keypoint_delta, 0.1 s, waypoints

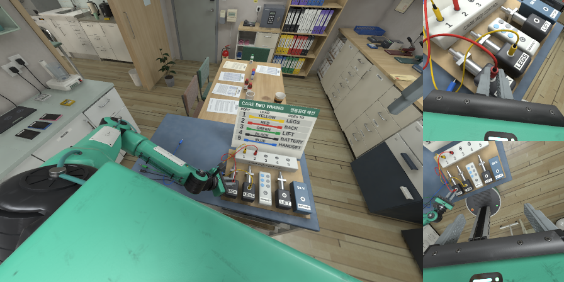R 380 157 174, 0 100 0, 91 0 -41, 110. L 94 645 256, 74 63 24, 30 1 -95, 13. Base. Head 24 52. Camera 745, 0 79 61, 100 0 0

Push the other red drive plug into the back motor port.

R500500500500500500500500500 L500518500496501512504501488 B500500500 E499500
